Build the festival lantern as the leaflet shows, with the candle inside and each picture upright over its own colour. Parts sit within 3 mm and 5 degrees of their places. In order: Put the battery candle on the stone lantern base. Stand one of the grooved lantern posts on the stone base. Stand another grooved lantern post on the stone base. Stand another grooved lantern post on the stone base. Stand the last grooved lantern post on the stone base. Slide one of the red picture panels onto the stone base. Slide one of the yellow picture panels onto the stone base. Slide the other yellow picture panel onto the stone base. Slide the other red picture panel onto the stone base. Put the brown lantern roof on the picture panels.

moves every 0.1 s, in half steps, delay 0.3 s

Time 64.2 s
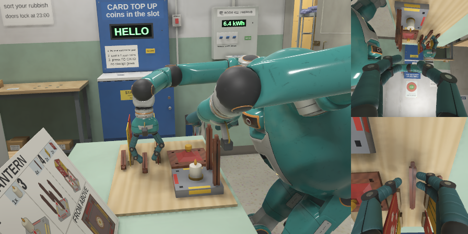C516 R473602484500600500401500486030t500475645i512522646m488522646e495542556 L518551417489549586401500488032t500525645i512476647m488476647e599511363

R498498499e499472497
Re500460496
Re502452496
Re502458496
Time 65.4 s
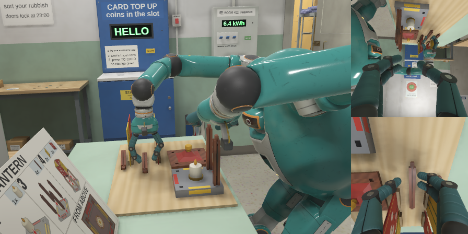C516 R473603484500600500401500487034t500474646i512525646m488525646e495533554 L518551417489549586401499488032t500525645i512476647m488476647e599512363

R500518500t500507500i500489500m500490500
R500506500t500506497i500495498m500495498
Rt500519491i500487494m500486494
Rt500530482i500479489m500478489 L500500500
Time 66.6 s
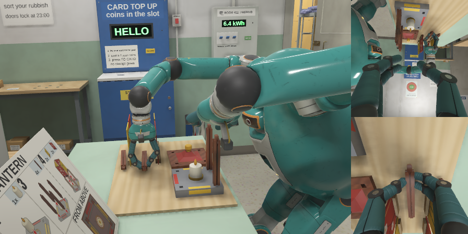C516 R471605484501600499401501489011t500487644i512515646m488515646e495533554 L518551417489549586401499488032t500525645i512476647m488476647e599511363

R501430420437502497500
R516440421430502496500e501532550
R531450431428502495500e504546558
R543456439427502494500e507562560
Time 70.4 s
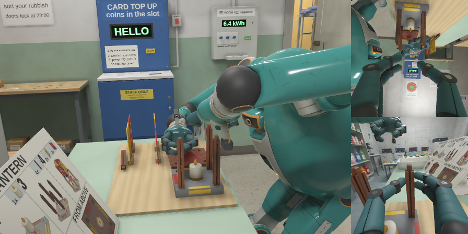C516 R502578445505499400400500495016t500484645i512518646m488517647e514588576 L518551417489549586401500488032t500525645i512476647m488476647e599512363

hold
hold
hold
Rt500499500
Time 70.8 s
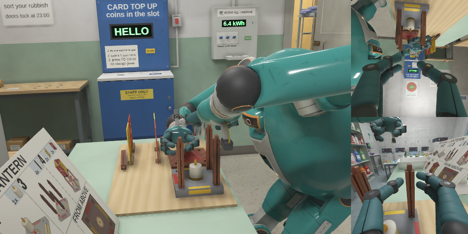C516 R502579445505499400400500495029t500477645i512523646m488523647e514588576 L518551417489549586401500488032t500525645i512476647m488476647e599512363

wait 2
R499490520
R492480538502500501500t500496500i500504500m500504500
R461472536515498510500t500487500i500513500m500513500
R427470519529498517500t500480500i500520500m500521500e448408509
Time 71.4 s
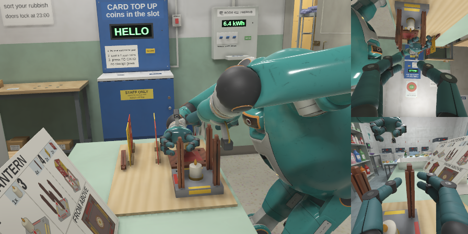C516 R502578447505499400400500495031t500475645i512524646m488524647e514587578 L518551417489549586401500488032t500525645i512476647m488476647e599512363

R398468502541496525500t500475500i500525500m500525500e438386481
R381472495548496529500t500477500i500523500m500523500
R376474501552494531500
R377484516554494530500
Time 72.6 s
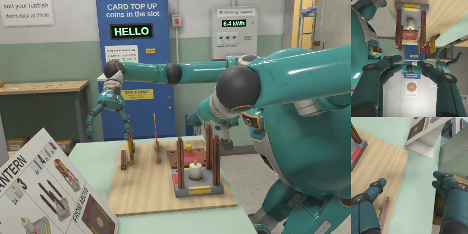C516 R441576474498580440415468459099t500441646i512557647m488557647e495539561 L518551417489549586401500488032t500525645i512476647m488476647e599512363

R484556615517494506500
R498556614510496503500e512520582
R503552603505498503500e516518582
R506544589505500503500
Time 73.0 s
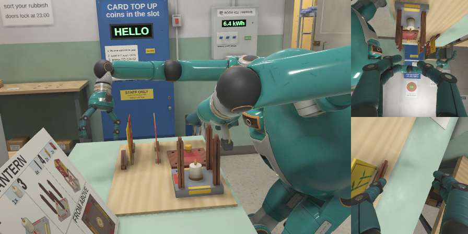C516 R433586497495590457420471447099t500441646i512557647m488557647e496540565 L518551417489549586401500488032t500525645i512476647m488476647e599512363

R506536568504500500500
R503522547
R502512523
R501504507
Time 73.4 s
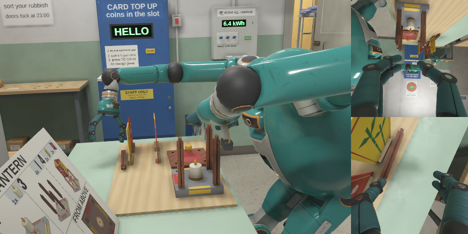C516 R434596517494592461421472445099t500441646i512557647m488557647e499543581 L518551417489549586401500488032t500525645i512476647m488476647e599512363

hold
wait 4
R498518504
R497534505502500501500
R498538504
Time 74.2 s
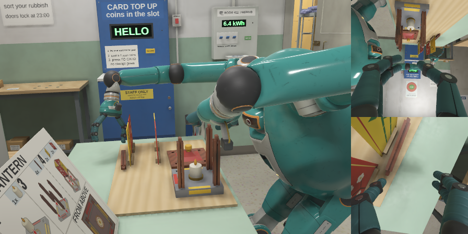C516 R434597520495592461421472445099t500441646i512557647m488557647e500544583 L518551417489549586401500488032t500525645i512476647m488476647e599512363

R498530499
R502518492
R504506484
R505500473
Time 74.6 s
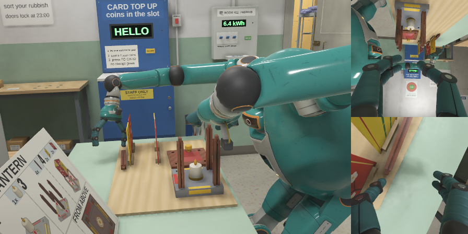C516 R433603521494592462421472445099t500441646i512557647m488557647e500548582 L518551417489549586401500488032t500525645i512476647m488476647e599512363

R505500464
R507500456
R507500456e492494476
R505500473
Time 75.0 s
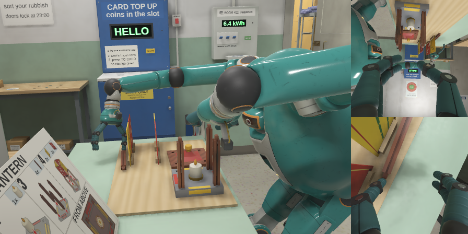C516 R434605516494592462421472445100t500441646i512557647m488557647e499548580 L518551417489549586401500488032t500525645i512476647m488476647e599512363

R503498490
hold
hold
R499474502
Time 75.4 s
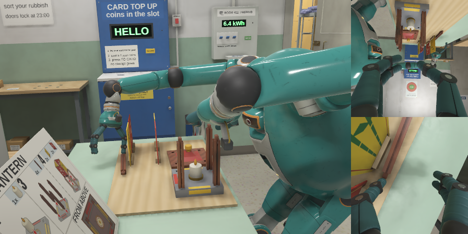C516 R435605509494592462421472445100t500441646i512557647m488557647e498548576 L518551417489549586401500488032t500525645i512476647m488476647e599512363

R496452495503502499500t500506500i500496500m500497500
R483460464509510496500t500514500i500489500m500489500
R472484427518518491500i500488500m500489500
R484494409527526491500i500488500m500489500
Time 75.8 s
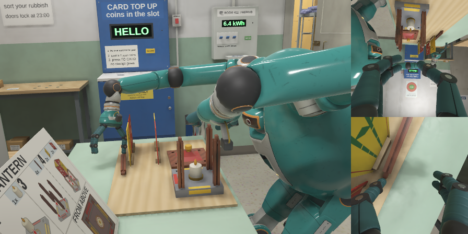C516 R435601509494592462421472445099t500441646i512557647m488557647e498545576 L518551417489549586401500488032t500525645i512476647m488476647e599512363

R514496404537534490500i500488500m500489500
R542500409541540490500t500503500i500488500m500489500
R570510430541540494500t500505500i500488500m500488500
R587520457537534499500t500508500i500488500m500488500e508490466
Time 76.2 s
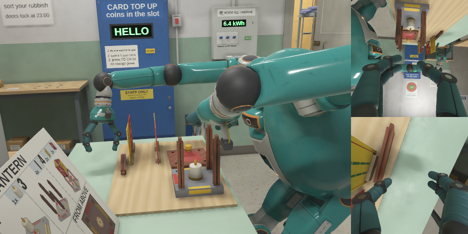C516 R432598494496597477412485455073t500454646i512544647m488545647e495540547 L518551417489549586401500488032t500525645i512476647m488476647e599512363

R577522481525524499500t500511500i500495500m500489500e500494500
R556516495516516499500t500512500i500495500m500494500e499498506
R531512500t500512500i500496500m500496500
Rt500508498i500491498m500492498
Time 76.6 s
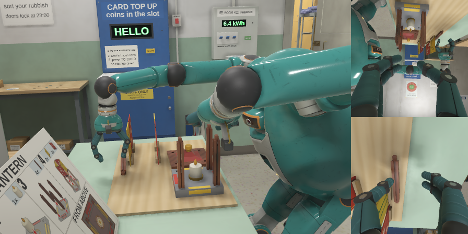C516 R447601482498600506403499478053t500460646i512530647m488531647e498538535 L518551417489549586401499488032t500525645i512476647m488476647e599512363

Rt500503500i500498500m500498500
Rt500501500
hold
R500498500500502500500t500501500
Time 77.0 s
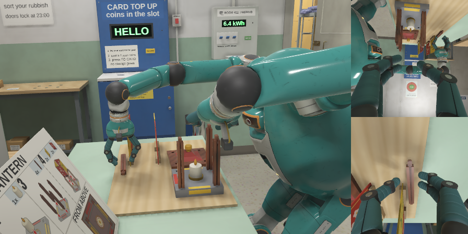C516 R453603482498599511402500483033t500473645i512523646m488523646e497538536 L518551417489549586401500488032t500525645i512476647m488476647e599511363

Rm500501500
hold
hold
R498516499
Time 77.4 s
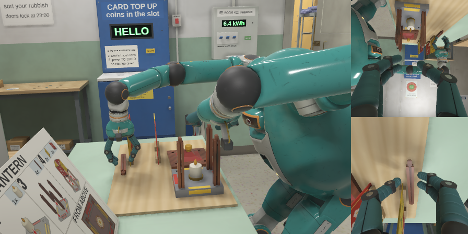C516 R453602482499599511401500484034t500474645i512525647m488525647e497538535 L518551417489549586401500488032t500525645i512476647m488476647e599511363

R496532498t500504500i500495500m500495500
R496536498500502500500t500512500i500488500m500487500
R498530499t500512500i500488500m500487500
R500518500t500503500i500498500m500498500
Rt500510496i500492497m500492497
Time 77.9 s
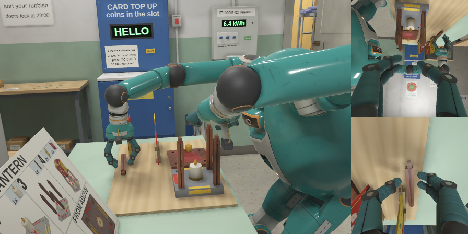C516 R453607481499599511401500484029t500476645i512523647m488523647e498541534 L518551417489549586401500488032t500525645i512476647m488476647e599512363

Rt500522489i500483492m500482492
Rt500531482i500474488m500474487
R500500500t500530482i500475488m500474487
Ri500474488m500474487
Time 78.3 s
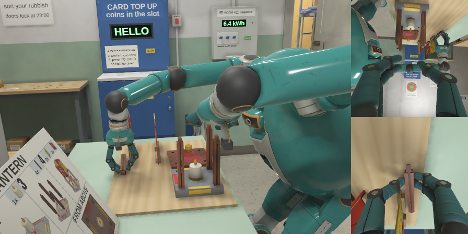C516 R453610481499599511401500484014t500484645i512515646m488515647e498542534 L518551417489549586401500488032t500525645i512476647m488476647e599511363

R500496500
R500476500
R501454498498500499500
R497442492483500498500
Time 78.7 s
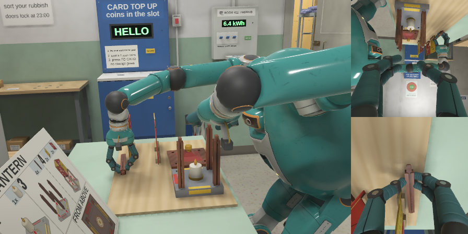C516 R453610481499599511401500484011t500486644i512514646m488514646e498542534 L518551417489549586401500488032t500525645i512476647m488476647e599511363

R495442484463502497500
R492450476446504495500e487492579
R493458470437504495500
R499458468433504495500
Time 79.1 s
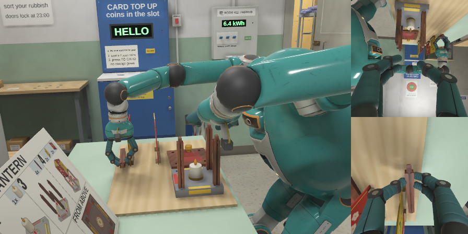C516 R452600480499600502401500485011t500486644i512514646m488514646e496538541 L518551417489549586401499488032t500525645i512476647m488476647e599511363

R509456469428504495500
R536454474429504493500
R566448477429504493500
R588444478429504493500e531568601
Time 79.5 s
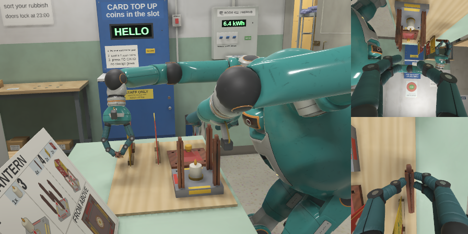C516 R452589472502590457401497489011t500486644i512514646m488514646e495543560 L518551417489549586401500488032t500525645i512476647m488476647e599512363

R603444479430502491500e539576590
R612450483430500491500e548588577
R615462494435500491500
R606484516450500492500
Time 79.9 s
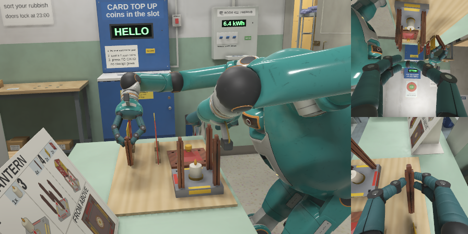C516 R467577466503556417400497494011t500486644i512514646m488514646e501558581 L518551417489549586401499488032t500525645i512476647m488476647e599512363

R594510532469500495500
R570520534481500497500
R546516524
R523510512496498498500
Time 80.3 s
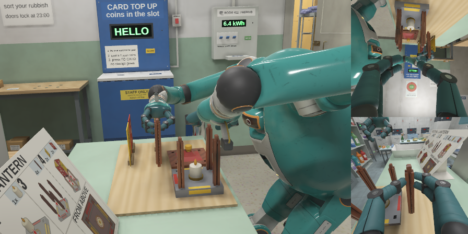C516 R491569467504518402400500496011t500486644i512514646m488514646e514574595 L518551417489549586401500488032t500525645i512476647m488476647e599512363

hold
hold
hold
Rt500528484i500473487m500473487
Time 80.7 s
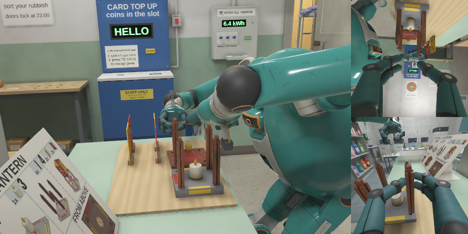C516 R499572471505512401400501496011t500486644i512514646m488514646e519578599 L518551417489549586401499488032t500525645i512476647m488476647e599512363

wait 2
R502508501497502501500
R503516499496504503500
R503522499
R502522501
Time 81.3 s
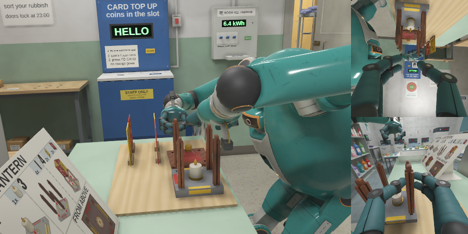C516 R499572471505512401400501495011t500486644i512514646m488514646e519579599 L518551417489549586401500488032t500525645i512476647m488476647e599512363

R500520500
R500516500
R500510500
hold
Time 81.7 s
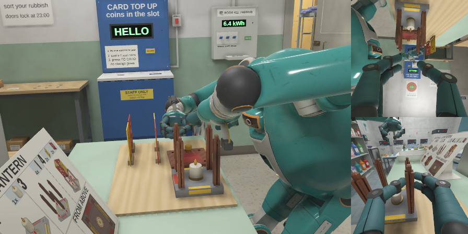C516 R500577471503510401400500497011t500486644i512514646m488514646e522583599 L518551417489549586401500488032t500525645i512476647m488476647e599512363

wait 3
Rt500515493i500486494m500486494
Rt500500501i500499500m500499500
Rt500499500i500501500m500501500
Rt500498500i500503500m500503500
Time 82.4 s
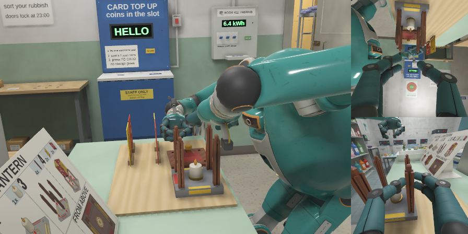C516 R500578471503510401400500497012t500486644i512514646m488514646e522584599 L518551417489549586401500488032t500525645i512476647m488476647e599512363

Rt500497499i500503500m500503500
Rt500493500i500508500m500508500
Rt500493501
Ri500505500m500505500
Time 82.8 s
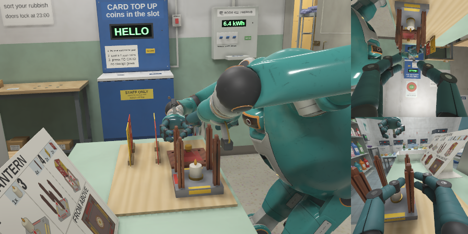C516 R500578471503510401400500497018t500482645i512517647m488517647e522584599 L518551417489549586401500488032t500525645i512476647m488476647e599512363

hold
hold
hold
hold
R500486522
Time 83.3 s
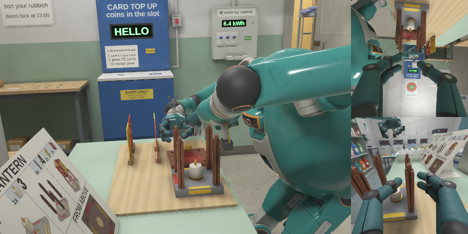C516 R500578471503510401400500497031t500476645i512524647m488524647e522584599 L518551417489549586401500488032t500525645i512476647m488476647e599512363

R497470546504500500500t500504500i500495500m500495500
R488456554524500501500t500505500i500494500m500494500e482402549
R478450552547500504500t500501500i500499500m500499500
R471454548564500506500t500508498i500494498m500494498
R467466546573500506500t500501500i500499500m500499500
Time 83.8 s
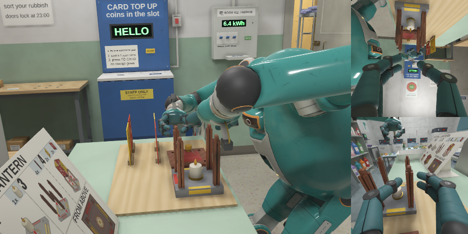C516 R498573479503518402400500497025t500479645i512521647m488521647e522574606 L518551417489549586401499488032t500525645i512476647m488476647e599512363

R466476545576498505500t500506498i500494498m500494498
R466486545576498505500t500498501i500500501m500500501
R466494543576498505500
R466500541578498506500i500502501m500502501
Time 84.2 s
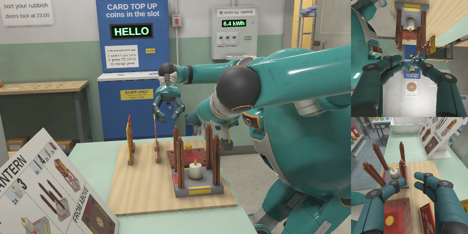C516 R492567490502565424400497495018t500483645i512517646m488517646e512544604 L518551417489549586401500488032t500525645i512476647m488476647e599512363

R469512538574498504500
R471522535568498503500
R477522527555496503500
R485518520537496503500
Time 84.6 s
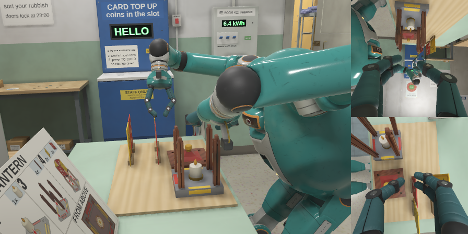C516 R484568501499595470400497492020t500481645i512518647m488518647e503529588 L518551417489549586401500488032t500525645i512476647m488476647e599512363

R493512510520498501500
hold
hold
hold
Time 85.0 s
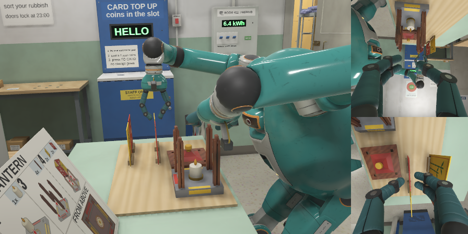C516 R480572506498600499401498490020t500481646i512518647m488518647e500525578 L518551417489549586401500488032t500525645i512476647m488476647e599512363

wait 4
R500518500
R500532500e500508504
R500536500
R500532500t500504500i500495500m500495500
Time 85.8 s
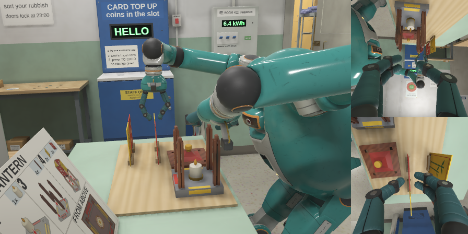C516 R480572506498600499401498490020t500481646i512518647m488518647e499526578 L518551417489549586401500488032t500525645i512476647m488476647e599512363

R500528500t500505500
R500524500t500505500i500495500m500495500
R500514500t500505500i500494500m500494500
Rt500505500i500495500m500495500
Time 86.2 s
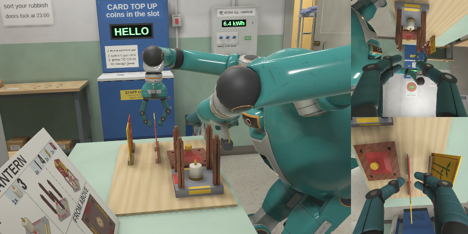C516 R480580506498600499401498490016t500483646i512516647m488516647e499528578 L518551417489549586401500488032t500525645i512476647m488476647e599512363

Rt500505500i500494500m500494500
Rt500505500i500494500m500494500
Rt500505500
Rt500512494i500491495m500491495
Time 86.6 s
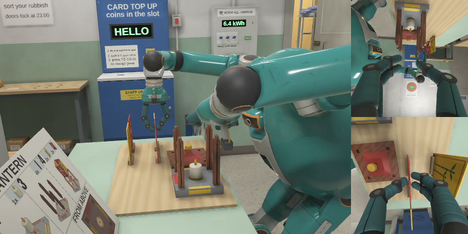C516 R480582506498600499401498490004t500489646i512510647m488510647e499529579 L518551417489549586401500488032t500525645i512476647m488476647e599512363

R500498500t500523486i500482490m500482490
R500476500t500531477i500475484m500475484
R502450496t500530479
R509424478t500530479i500474485m500475485
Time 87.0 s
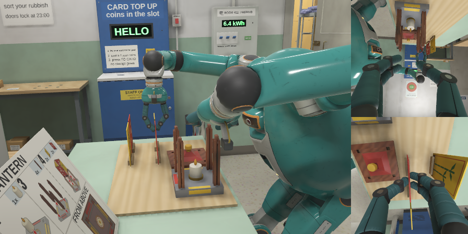C516 R480582506498600499401498490000t500492646i512507647m488507647e499529579 L518551417489549586401500488032t500525645i512476647m488476647e599512363

R517406457499500502500t500530480
R526396441
R531394431e509424430
R535402419501500503500e516416421
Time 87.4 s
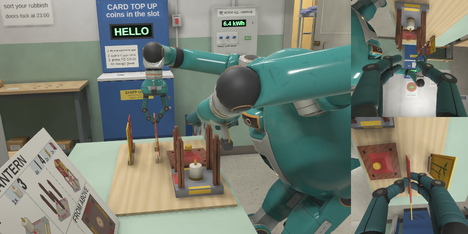C516 R481569503498600499401498490000t500493644i512506646m488506646e499522573 L518551417489549586401500488032t500525645i512476647m488476647e599512363

R539410407e525418412
R541420402e532424402
R542430400499500502500e536440399
R543454398498500504500e535464401
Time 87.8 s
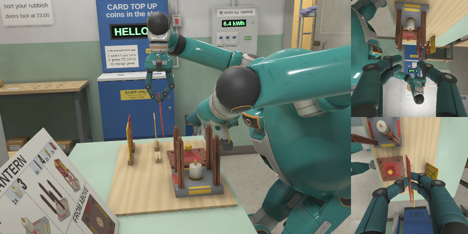C516 R488547487496600499401496490000t500493644i512506646m488506646e502505556 L518551417489549586401500488032t500525645i512476647m488476647e599512363

R540480404
R530496423499500502500
R520504447
R510506476499500502500
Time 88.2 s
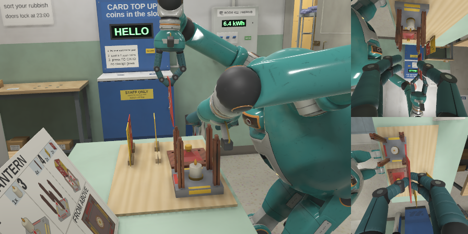C516 R497535465495600499401495490000t500493644i512506646m488506646e509496534 L518551417489549586401500488032t500525645i512476647m488476647e599512363

hold
hold
hold
hold
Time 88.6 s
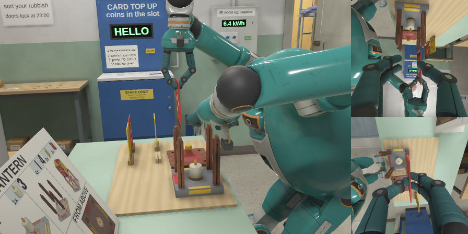C516 R501535455494600499401494490000t500493644i512506646m488506646e512496527 L518551417489549586401500488032t500525645i512476647m488476647e599512363

hold
hold
R498510499498500504500
R496520498499500506500
R497522501
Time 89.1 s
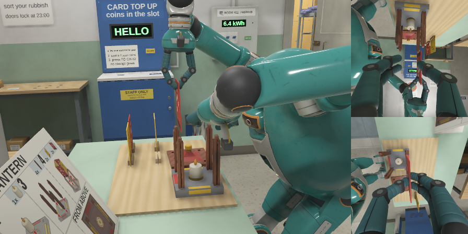C516 R501535455494600499401493490000t500493644i512506646m488506646e512496527 L518551417489549586401500488032t500525645i512476647m488476647e599512363

R499522502
R500522500
R500520500
R500514500
